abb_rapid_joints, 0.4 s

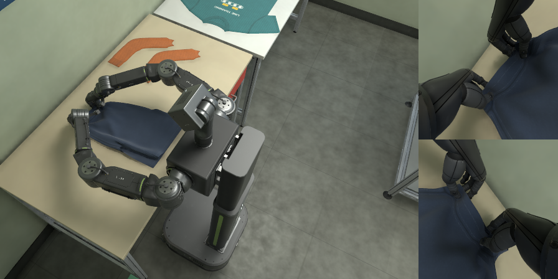R joints 92 17 -107 58 -96 44 -151, 696 -66 842, -2 0 -100, 94 34 -2, 1, tips 13 30 104, 19 44 106, 1 42 106, -11 39 103, -23 39 92. L joints 82 16 -87 61 64 -54 33, 691 44 843, 0 0 -100, -95 31 0, 0, tips 16 -44 100, 17 -66 108, 1 -45 105, -11 -60 102, -23 -61 92. Torso joints 620. Base. Camera -209 540 2158, 21 -47 -86, -88 -48 5
T_ROB_R: MoveAbsJ [92.2,16.7,-107.3,58.4,-96.5,44.0,-150.6], vmax, fine, tool0;
T_ROB_R: g_MoveTo 0.8;
T_ROB_R: Set_thumb [13.3,29.6,104.2];
T_ROB_R: Set_index [18.8,43.6,106.0];
T_ROB_R: Set_middle [1.2,42.5,105.5];
T_ROB_R: Set_ring [-10.7,39.0,102.6];
T_ROB_R: Set_little [-23.2,39.4,91.7];
T_ROB_L: MoveAbsJ [82.2,16.3,-87.1,60.7,63.6,-54.4,32.9], vmax, fine, tool0;
T_ROB_L: g_MoveTo 0.0;
T_ROB_L: Set_thumb [15.7,-43.7,99.9];
T_ROB_L: Set_index [16.8,-66.2,108.3];
T_ROB_L: Set_middle [0.7,-44.8,104.7];
T_ROB_L: Set_ring [-11.0,-60.0,102.2];
T_ROB_L: Set_little [-23.3,-60.6,92.1];
Set_torso [620.5];
Set_base [0.0,0.0,0.0];

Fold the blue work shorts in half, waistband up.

T_ROB_R: MoveAbsJ [95.8,20.1,-108.5,66.5,-101.9,43.0,-143.3], vmax, fine, tool0;
T_ROB_R: g_MoveTo 0.0;
T_ROB_R: Set_thumb [17.1,62.7,86.3];
T_ROB_R: Set_index [14.5,20.7,93.9];
T_ROB_R: Set_middle [4.0,32.9,100.0];
T_ROB_R: Set_ring [-10.1,37.7,101.8];
T_ROB_R: Set_little [-23.1,40.2,91.7];
T_ROB_L: MoveAbsJ [84.1,19.0,-86.7,67.1,60.3,-56.0,37.2], vmax, fine, tool0;
T_ROB_L: Set_thumb [16.5,-61.1,88.6];
T_ROB_L: Set_index [16.8,-65.2,108.3];
T_ROB_L: Set_middle [3.6,-34.3,99.8];
T_ROB_L: Set_ring [-11.0,-59.6,101.9];
T_ROB_L: Set_little [-23.2,-60.4,92.1];
Set_base [0.0,-0.1,0.0];
